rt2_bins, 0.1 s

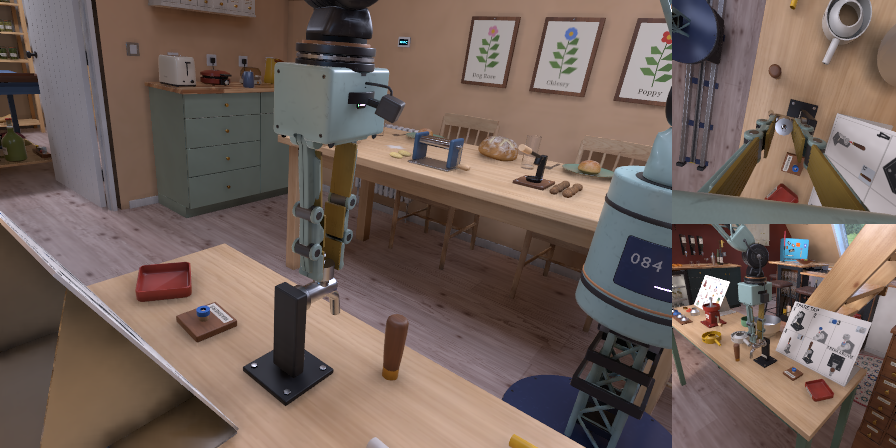R 830 -310 164, 0 0 -100, 99 12 0, 32. Camera 1210 48 421, -69 -62 -37, -68 73 7

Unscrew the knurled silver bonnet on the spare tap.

0 128 128 128 128 128 159 255
